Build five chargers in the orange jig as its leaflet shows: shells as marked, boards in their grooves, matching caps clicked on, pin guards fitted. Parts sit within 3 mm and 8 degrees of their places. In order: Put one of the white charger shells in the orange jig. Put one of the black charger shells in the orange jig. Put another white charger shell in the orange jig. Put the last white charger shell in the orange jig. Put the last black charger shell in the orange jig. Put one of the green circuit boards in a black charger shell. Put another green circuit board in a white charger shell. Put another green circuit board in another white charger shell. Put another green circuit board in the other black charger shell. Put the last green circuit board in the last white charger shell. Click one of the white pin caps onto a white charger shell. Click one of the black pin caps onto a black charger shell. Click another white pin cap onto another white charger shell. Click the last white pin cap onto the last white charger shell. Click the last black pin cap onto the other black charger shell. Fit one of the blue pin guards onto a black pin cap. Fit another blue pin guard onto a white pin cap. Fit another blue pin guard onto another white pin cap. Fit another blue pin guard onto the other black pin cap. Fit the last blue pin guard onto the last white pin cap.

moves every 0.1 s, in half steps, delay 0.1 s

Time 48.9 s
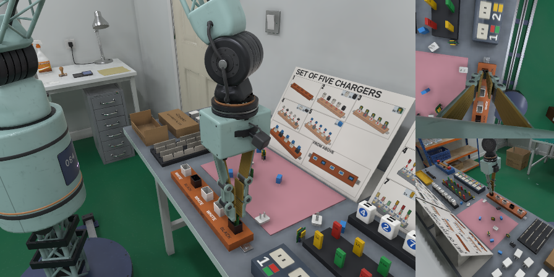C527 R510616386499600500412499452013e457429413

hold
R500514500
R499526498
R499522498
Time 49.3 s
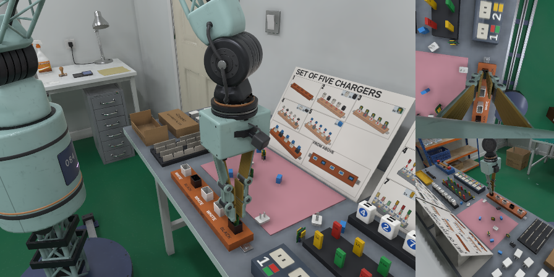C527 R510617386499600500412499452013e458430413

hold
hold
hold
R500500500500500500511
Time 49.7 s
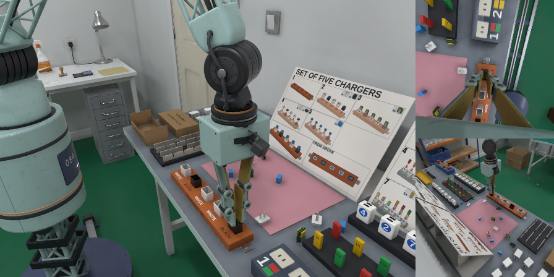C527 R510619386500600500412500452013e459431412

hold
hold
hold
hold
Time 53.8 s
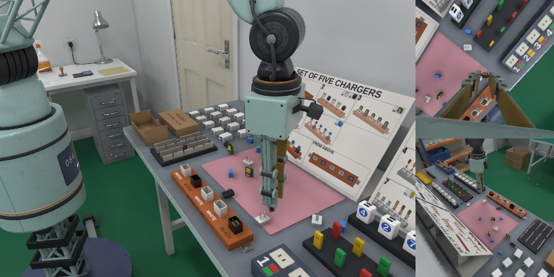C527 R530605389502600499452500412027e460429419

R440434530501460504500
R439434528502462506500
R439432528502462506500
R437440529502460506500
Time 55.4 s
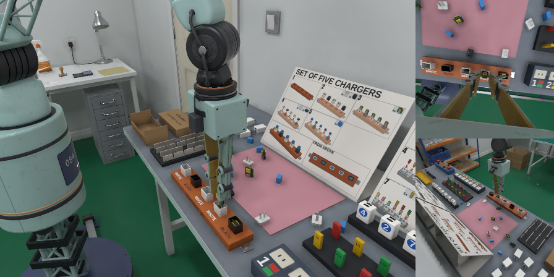C527 R502612402501600500548500412027e453422422

hold
hold
R499502498
R499506498
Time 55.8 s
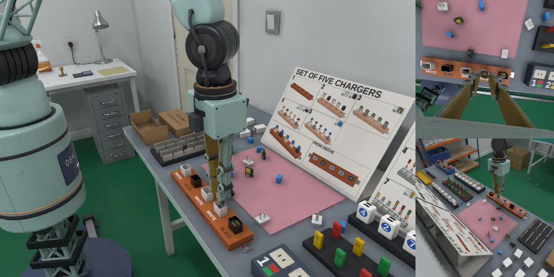C527 R502612402501600500548500412027e453422422

R500514500
R500520500
R500514500
hold
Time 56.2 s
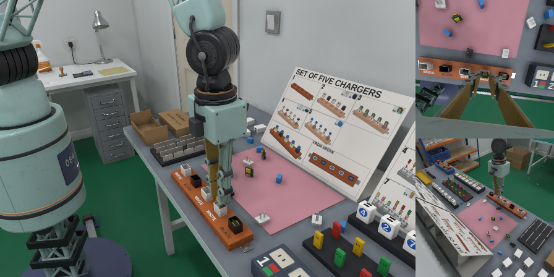C527 R502615401500600500548500412027e455424421

R498500501
hold
hold
hold
R500514500
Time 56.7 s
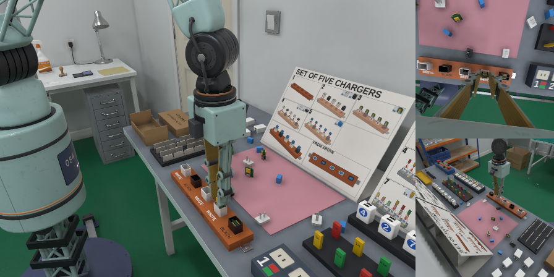C527 R502615401501600500548500412027e455424421

R500526500
R502522499
hold
hold
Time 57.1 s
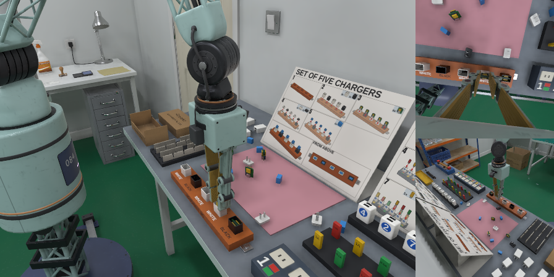C527 R502619401500600500548500412027e458427420

hold
R500500500500500500511
hold
hold
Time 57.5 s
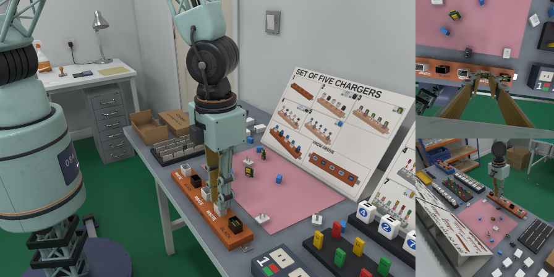C527 R502619401501600500548500412027e458426420

hold
hold
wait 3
R514478525500490500490
R530460552498480501500
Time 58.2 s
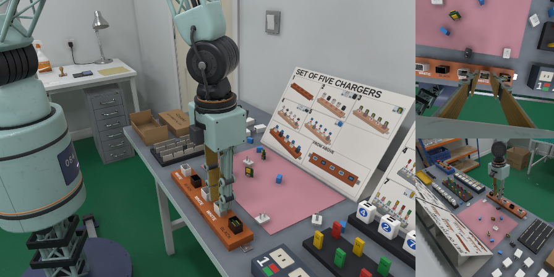C527 R502619401501600500548500412039e458426420

R544462579498470501500
R551482591501466502500
R558492598501464502500
R556492598502462499500
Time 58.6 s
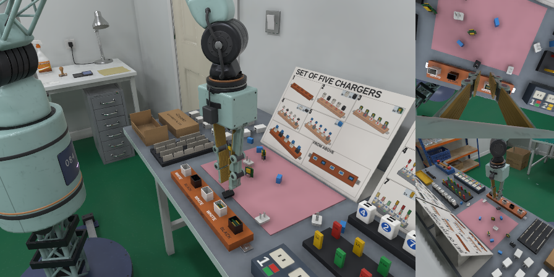C527 R510612416500600499564499423029e458423433

R558494598502462499500
R556494598504464499500
R558494600504464499500
R556494598504464499500
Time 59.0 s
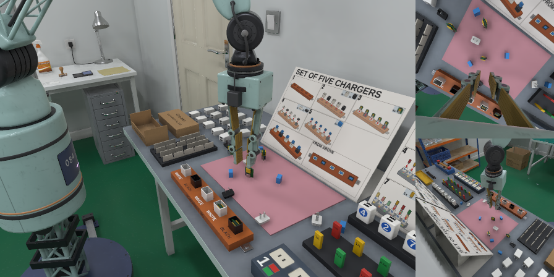C527 R522611437500600499583499444029e463424448

R556494600504464499500
R556498598504464499500
R555512595503464497500
R550532586503464497500
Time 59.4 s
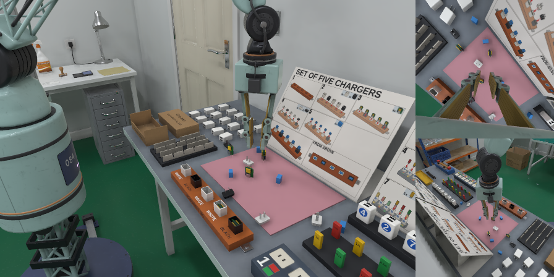C527 R533609459499600499595500468029e468427462

R534550559504470499500
R517556530504478499500
R505540509
R500516500
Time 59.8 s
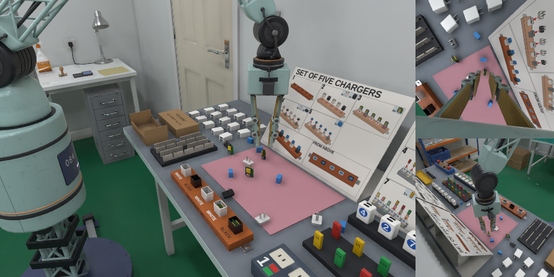C527 R541618472498600499599502490029e476436471

R499500498503500495500
hold
hold
R499508498
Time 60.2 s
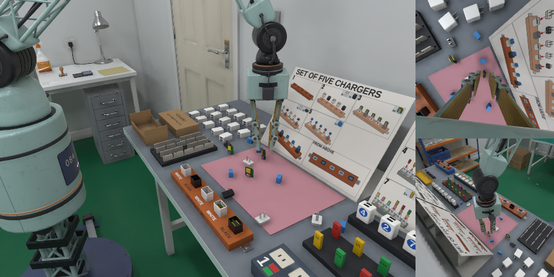C527 R541620472500600500600500491029e476437470

R498516499500502500500
R498518499
R500512500
R500508500
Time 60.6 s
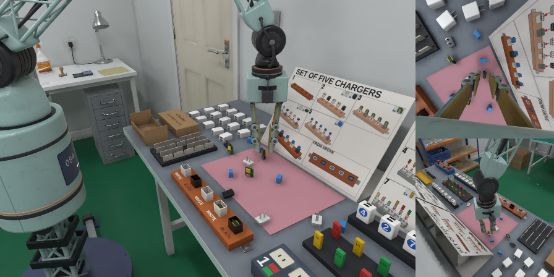C527 R541623472500600500600500490029e478438470

hold
hold
R500498500500500500472
hold
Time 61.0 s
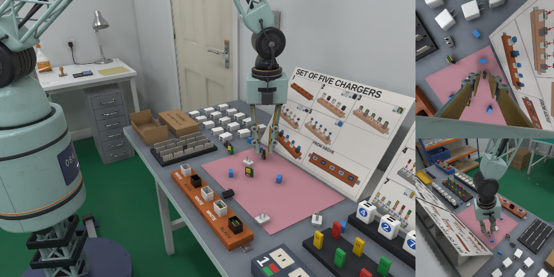C527 R541624472500600500600500490029e478439470

R500500500
hold
hold
hold
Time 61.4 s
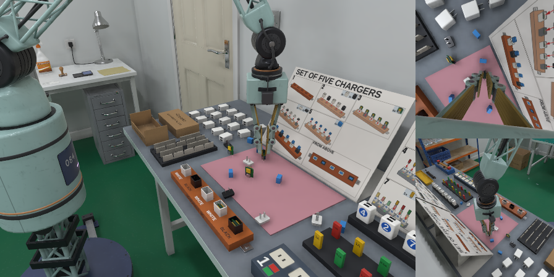C527 R541624472500600500600500490013e478439470

hold
hold
R485472484500498500500
R469444465500494500500
R448442442500486500500
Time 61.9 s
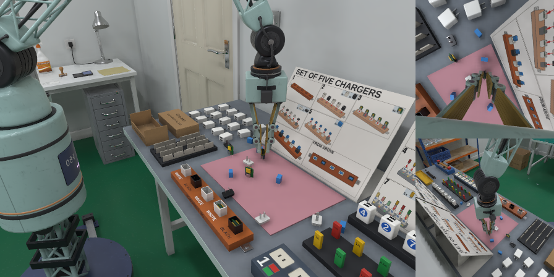C527 R539620470500600500600500492013e477437469

R435468425501478502500
R427486415499472504500
R423488414499472504500
R425492415499472502500
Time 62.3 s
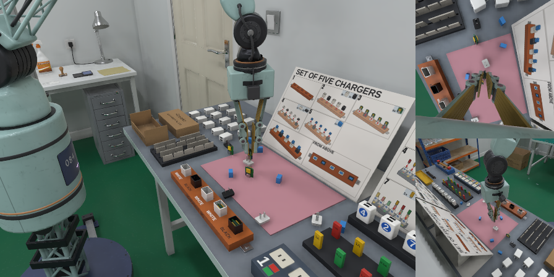C527 R525613454502600501600498509013e467426459

R425492414497472503500
R423490414497472503500
R425490414497472505500
R423492414497470505500
